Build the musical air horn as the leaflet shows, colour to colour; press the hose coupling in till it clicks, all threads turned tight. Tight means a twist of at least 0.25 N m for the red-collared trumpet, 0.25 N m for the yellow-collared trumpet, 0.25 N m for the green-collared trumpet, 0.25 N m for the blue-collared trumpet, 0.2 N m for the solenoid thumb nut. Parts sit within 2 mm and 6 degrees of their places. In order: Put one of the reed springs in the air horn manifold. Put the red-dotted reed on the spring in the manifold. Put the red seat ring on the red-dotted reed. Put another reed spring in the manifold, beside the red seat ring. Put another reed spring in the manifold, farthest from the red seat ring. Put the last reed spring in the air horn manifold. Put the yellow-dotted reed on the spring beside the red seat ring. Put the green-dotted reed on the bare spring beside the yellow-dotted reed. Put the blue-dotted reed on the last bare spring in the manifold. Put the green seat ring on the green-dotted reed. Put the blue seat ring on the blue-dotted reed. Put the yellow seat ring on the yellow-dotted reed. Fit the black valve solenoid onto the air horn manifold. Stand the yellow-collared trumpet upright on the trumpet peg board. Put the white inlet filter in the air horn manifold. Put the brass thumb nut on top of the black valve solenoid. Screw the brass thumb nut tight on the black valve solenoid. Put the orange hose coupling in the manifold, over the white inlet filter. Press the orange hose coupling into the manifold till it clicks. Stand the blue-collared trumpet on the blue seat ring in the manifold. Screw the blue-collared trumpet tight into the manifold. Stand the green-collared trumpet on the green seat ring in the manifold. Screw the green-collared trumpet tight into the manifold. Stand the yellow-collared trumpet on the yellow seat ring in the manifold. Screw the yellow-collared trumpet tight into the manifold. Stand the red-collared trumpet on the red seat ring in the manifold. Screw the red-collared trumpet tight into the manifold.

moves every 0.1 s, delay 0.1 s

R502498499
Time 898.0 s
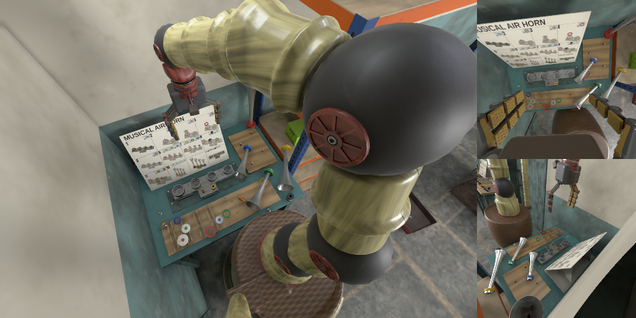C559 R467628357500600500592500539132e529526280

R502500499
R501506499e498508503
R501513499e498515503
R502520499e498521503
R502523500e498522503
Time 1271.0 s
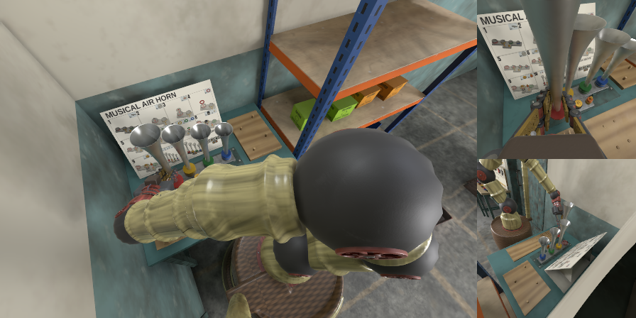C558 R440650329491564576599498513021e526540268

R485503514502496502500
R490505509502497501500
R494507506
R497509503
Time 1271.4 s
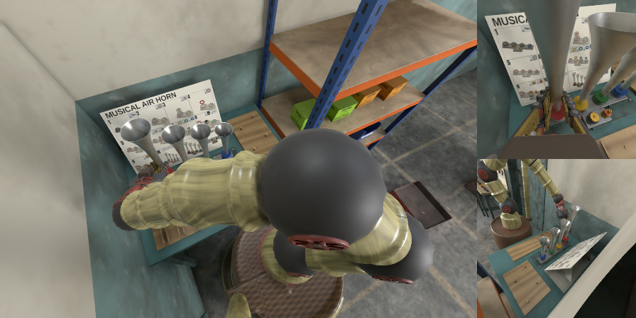C559 R432653336486562577598499519021e520542270

R500507500
hold
hold
hold
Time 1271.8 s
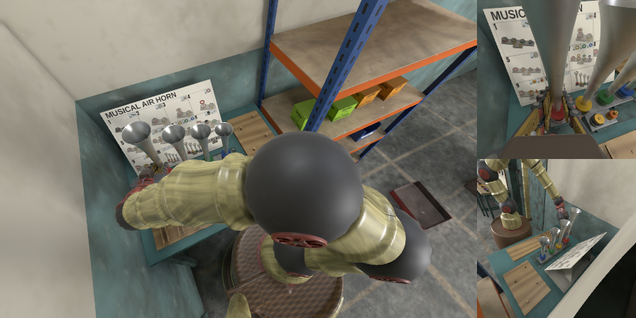C559 R431657337485562577598499520021e517544270

hold
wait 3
R502498500
hold
hold
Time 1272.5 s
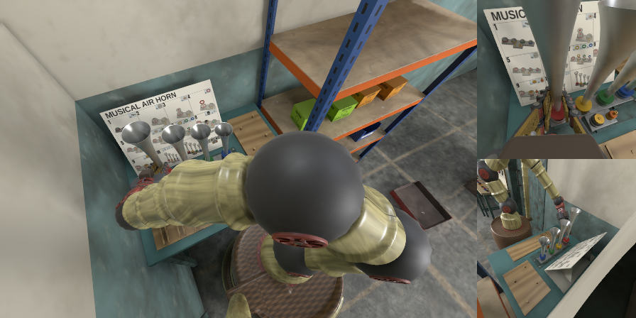C559 R431656337485562577598499520021e517543271

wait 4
R501503498500500502500
R500507498
R500508498500500502500
R501506499
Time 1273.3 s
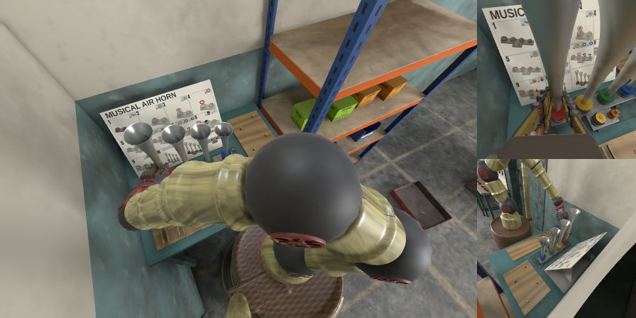C559 R431658337484561577598501520021e517544271

R501504499
R502503499
hold
R501501499
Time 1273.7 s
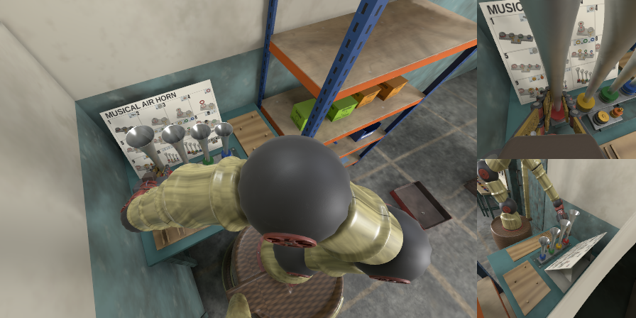C559 R430661337484561577598502520021e515545271

hold
hold
R503498500
R504495500
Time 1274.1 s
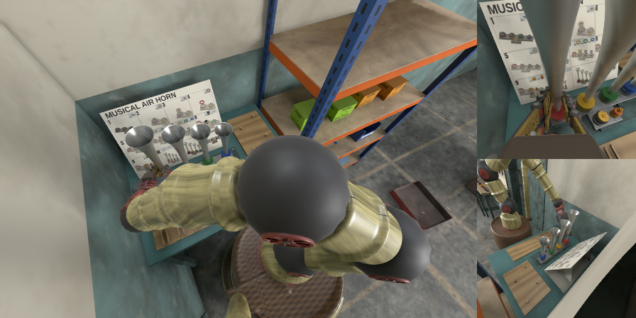C559 R430661337484561577598501520021e515546271

R505495500
R504496500
R503499500
R501500500
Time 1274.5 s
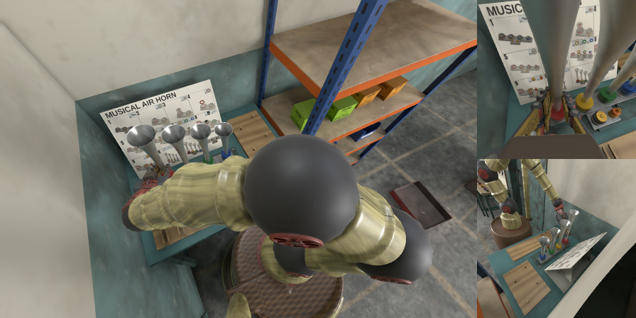C559 R431660337483561577598502520021e517545271

R501501499
hold
R502500499
R501500500
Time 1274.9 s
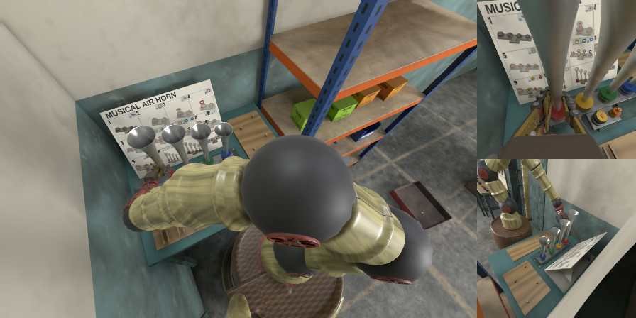C559 R431661337484561577598502520021e516545271

R501501500
hold
hold
R502500500500500501540
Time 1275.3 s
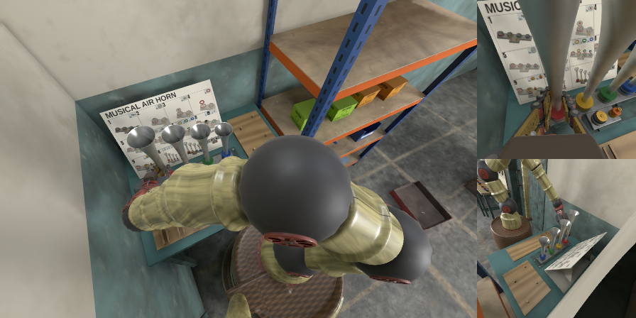C558 R431661337484561577598501520021e516545271

R502500500500500501540
R501500500500500501540
R501500500500500500540
R501499499500500500540
R502498499500500501540
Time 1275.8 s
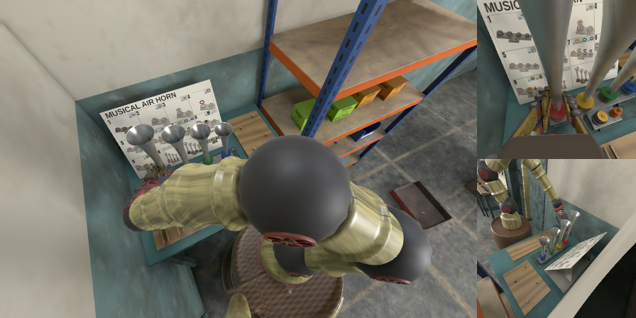C559 R431662337484562577598501519030e516546271

R502498499500500501540
R502498500500500500540
R501498499500500500540
R501498499500500500534
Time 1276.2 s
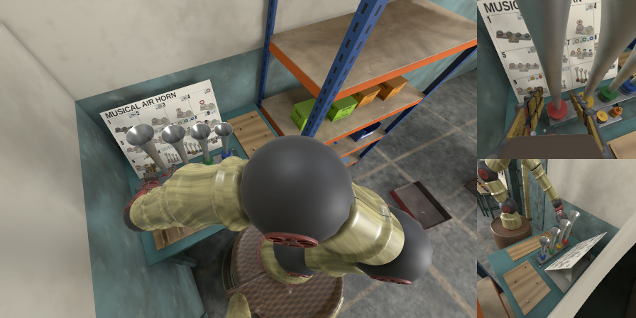C559 R431662337484562577598502520064e516546271

hold
hold
R501499500
hold
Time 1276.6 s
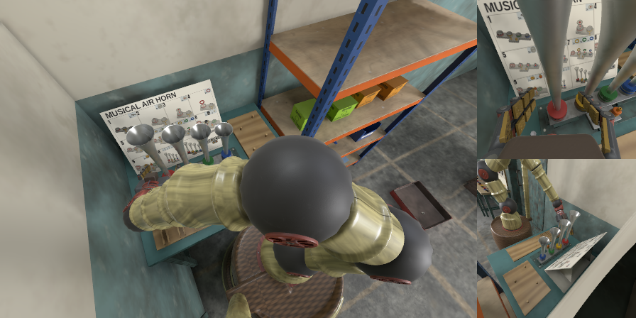C559 R431662337484562577598502520098e516546271

R502496495
R505492485
R507481475498499500500
R508468471493499498500
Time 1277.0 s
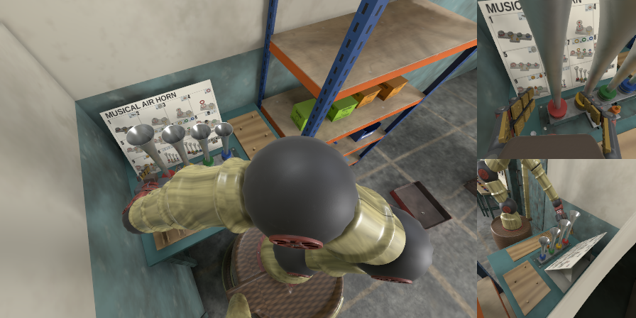C559 R432661334484562577598502520098e518545270

R506455475488499496500
R503448485484499495500
R501444494481499494500
R501442499479498493500
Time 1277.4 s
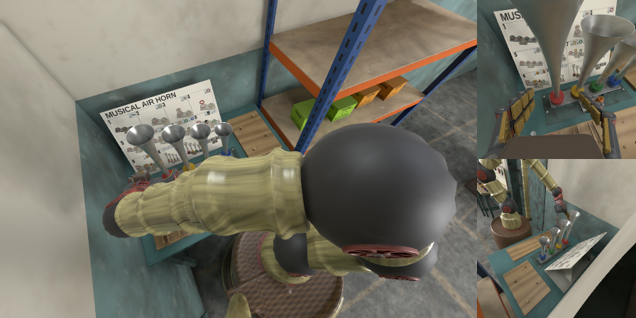C558 R434645325485573567598500522098e530536268

R501442499479498493500
R501442499479498494500
R500442502478498494500
R498443508476497494500
